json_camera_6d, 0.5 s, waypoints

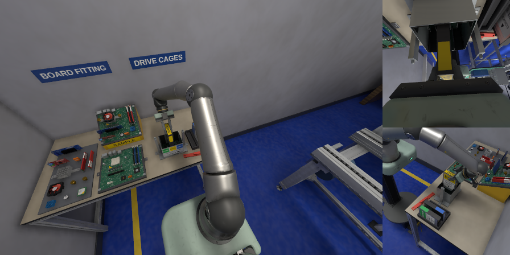R -139 25 780, 24 96 12, 94 -26 24, 26. Camera 783, 0 -67 -74
{"arm": {"position": [-0.139, 0.025, 0.780], "rotation": [-0.258, -0.052, 0.965, 0.936, -0.262, 0.236], "gripper": 0.026}}

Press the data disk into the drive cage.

{"arm": {"position": [-0.138, 0.063, 0.821], "rotation": [-0.258, -0.050, 0.965, 0.936, -0.262, 0.236], "gripper": 0.000}}
